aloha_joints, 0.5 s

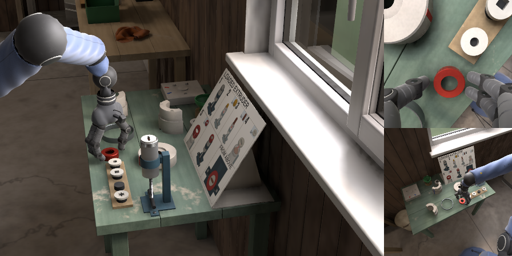R joints 6 126 -9 136 -62 22 -33, 438 -522 29, 0 0 -100, -98 17 0, 67, tips 0 -46 177, 15 44 178, -15 44 178. Torso joints 406. Base. Camera -726 -1751 990, 70 53 -47, 60 -80 0
[0.099, 2.193, -0.155, 2.382, -1.077, 0.388, -0.568, 0.44, 0.000, -0.046, 0.177, 0.015, 0.044, 0.178, -0.015, 0.044, 0.178, 0.406, 0.000, 0.000, 0.000]

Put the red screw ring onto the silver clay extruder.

[0.096, 2.188, -0.157, 2.386, -1.075, 0.377, -0.565, 0.38, 0.000, -0.041, 0.177, 0.015, 0.039, 0.178, -0.015, 0.039, 0.178, 0.406, 0.000, 0.000, 0.000]
